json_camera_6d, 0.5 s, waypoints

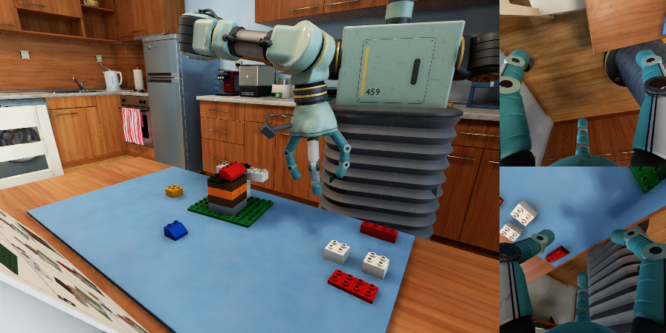R 136 21 552, 16 93 32, 25 -36 90, 84, tips 0 -50 147, 44 25 147, -43 25 147. L 527 -48 288, 0 95 31, -94 -11 32, 142, tips 0 82 147, 71 -41 147, -71 -41 147. Base. Camera 1050, 0 -95 -31
{"right": {"position": [0.136, 0.021, 0.552], "rotation": [-0.954, 0.061, 0.294, 0.254, -0.356, 0.899], "gripper": 0.084, "thumb": [0.000, -0.050, 0.147], "index": [0.044, 0.025, 0.147], "middle": [-0.043, 0.025, 0.147]}, "left": {"position": [0.527, -0.048, 0.288], "rotation": [-0.336, 0.290, -0.896, -0.942, -0.107, 0.318], "gripper": 0.142, "thumb": [0.000, 0.082, 0.147], "index": [0.071, -0.041, 0.147], "middle": [-0.071, -0.041, 0.147]}, "base": [0.000, 0.000, 0.000]}

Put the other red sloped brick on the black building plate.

{"right": {"position": [0.266, 0.073, 0.534], "rotation": [-0.920, 0.249, -0.302, -0.378, -0.367, 0.850], "gripper": 0.084, "thumb": [0.000, -0.051, 0.147], "index": [0.043, 0.025, 0.147], "middle": [-0.042, 0.025, 0.147]}, "left": {"position": [0.527, -0.048, 0.288], "rotation": [-0.336, 0.291, -0.896, -0.942, -0.107, 0.318], "gripper": 0.142, "thumb": [0.000, 0.082, 0.147], "index": [0.071, -0.041, 0.147], "middle": [-0.071, -0.041, 0.147]}, "base": [0.000, 0.000, 0.000]}
